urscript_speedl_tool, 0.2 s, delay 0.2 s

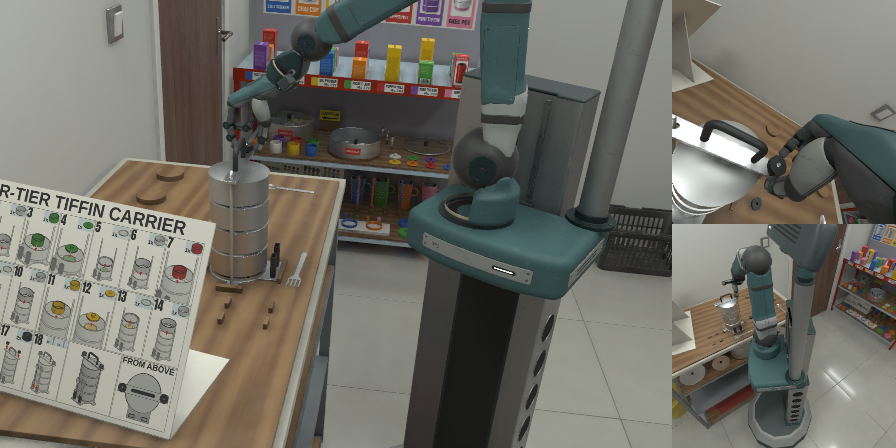R -141 472 1271, -2 100 -6, -94 0 34, 20, tips 15 23 124, 15 71 126, 6 44 74. Base. Camera 1620, 3 45 90, 100 -6 0

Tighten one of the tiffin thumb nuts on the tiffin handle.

speedl(in_tool([0.000, 0.006, 0.004, -0.14, 0.60, 0.82]), a=5)
rq_move(204)
set_thumb([0.000, 0.000, 0.000])
set_index([0.000, 0.000, 0.000])
set_middle([0.000, 0.000, 0.000])
set_base([0.000, 0.000, 0.00])
